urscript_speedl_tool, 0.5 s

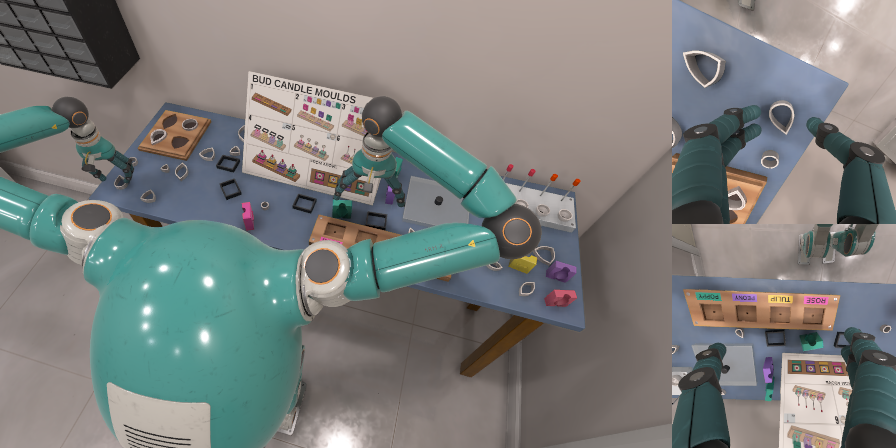R 96 718 557, 0 100 0, -98 0 18, 126, tips 0 -75 146, 12 74 147, -12 74 147. L -612 884 744, 0 100 1, -100 0 -8, 50, tips 0 34 146, 12 -33 147, -12 -33 147. Base. Camera 929, 2 83 56, 100 -3 0

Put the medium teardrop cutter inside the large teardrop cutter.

speedl(in_tool([0.000, 0.000, 0.000, 0.00, 0.00, 0.00]), a=5) # right
rq_move(0) # right
set_thumb([0.000, 0.000, 0.000]) # right
set_index([0.000, 0.000, 0.000]) # right
set_middle([0.000, 0.000, 0.000]) # right
speedl(in_tool([0.000, -0.002, 0.020, 0.00, 0.00, 0.00]), a=5) # left
rq_move(172) # left
set_thumb([0.000, -0.011, 0.000]) # left
set_index([0.000, 0.014, 0.000]) # left
set_middle([0.000, 0.011, 0.000]) # left
set_base([0.000, 0.000, 0.000])
